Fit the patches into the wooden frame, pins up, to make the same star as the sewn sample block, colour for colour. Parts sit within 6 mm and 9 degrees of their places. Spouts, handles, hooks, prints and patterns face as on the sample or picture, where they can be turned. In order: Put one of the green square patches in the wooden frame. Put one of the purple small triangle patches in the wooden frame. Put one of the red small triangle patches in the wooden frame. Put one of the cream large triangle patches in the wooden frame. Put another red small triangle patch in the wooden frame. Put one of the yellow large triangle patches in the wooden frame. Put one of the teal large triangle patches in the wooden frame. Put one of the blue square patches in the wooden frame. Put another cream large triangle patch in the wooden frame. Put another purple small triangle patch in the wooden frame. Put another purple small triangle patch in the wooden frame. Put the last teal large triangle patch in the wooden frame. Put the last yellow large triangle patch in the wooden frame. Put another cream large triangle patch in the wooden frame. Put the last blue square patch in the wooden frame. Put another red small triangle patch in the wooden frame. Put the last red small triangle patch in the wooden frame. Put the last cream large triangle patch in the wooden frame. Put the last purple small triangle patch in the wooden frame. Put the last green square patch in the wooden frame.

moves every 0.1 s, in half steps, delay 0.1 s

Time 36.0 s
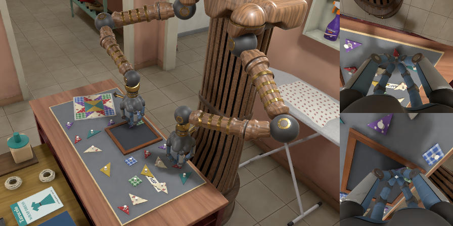C538 R464793598500600501595500531005t500488679i513500678m500513679r488500678e420687686 L526792526501600501600499503018t500519679i518500679m500482679r482500678e619701486

R501502504 L499510504
R501500506
hold
L502498502
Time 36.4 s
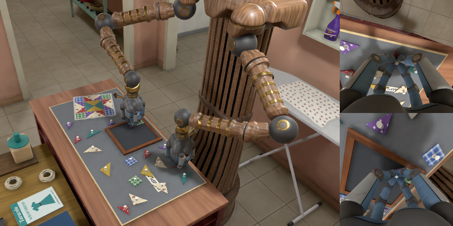C538 R464794599500600500595500531005t500488679i513500678m500513679r488500678e420688686 L526795526501600501600499503018t500519679i518500679m500482679r482500678e619703487

hold
Ri485499491m501483490
hold
Rt500509495i488499493m501487492r511500493 Lt500496500i498500501m500503500r502500501
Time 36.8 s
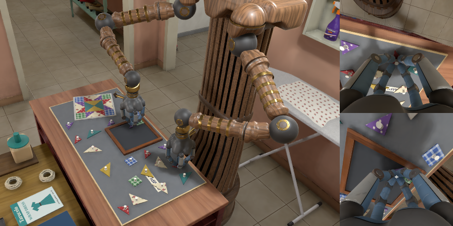C538 R464793599500600500595500531005t500488679i513500678m500513679r488500678e420688686 L526795526501600501600499503018t500519679i518500679m500482679r482500678e619703487

Rt500503499i496500498m500496498r504500498 Lt500494500i496500501m500505500r504500501
Rt500499500i501500500m500501500r499500500 Lt500494499i495500500m500505500r505500500
Rt500499500i501500500m500501500r499500500 Lt500494499i494500499m500506499r506500499
Rt500498500i502500500m500502500r498500500 Li493500499m500503499r506500499
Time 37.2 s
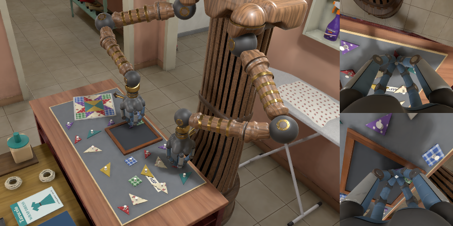C538 R464793599500600500595500531007t500487679i514500679m500514679r487500679e420688686 L526795526501600501600499503009t500514679i515500680m500485679r485500679e619703487

Rt500498499i502500499m500502499r498500499 Lt500499499i498500499r502500499
Rt500496499i504500499m500504499r496500499 Lt500495496i492500495m500509495r508500495
Rt500496500i503500500m500503500r497500500 Lt500491494i486500491m500515491r514500491
Lt500488493i483500489m500517489r517500489
